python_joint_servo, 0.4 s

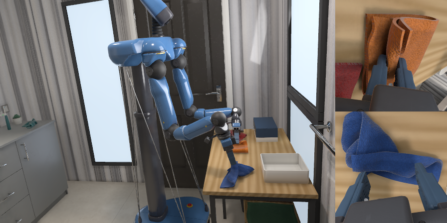R joints 20 5 111 9 -105 -32, 481 -329 108, 23 7 -97, 27 -96 0, 69. L joints 1 3 91 42 -91 6, 468 71 34, 5 -66 -75, 6 -74 67, 16. Torso joints 708. Base. Camera 639 -1604 712, -34 91 -25, 94 32 -11
right.servo_j([0.353, 0.095, 1.943, 0.149, -1.834, -0.567])
right.gripper.move(0.069)
left.servo_j([0.009, 0.058, 1.593, 0.726, -1.589, 0.107])
left.gripper.move(0.016)
torso.move(0.708)
base.move(0.000, 0.000, 0.000)

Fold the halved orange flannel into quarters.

left.servo_j([-0.009, 0.060, 1.608, 0.730, -1.589, 0.131])
left.gripper.move(0.047)
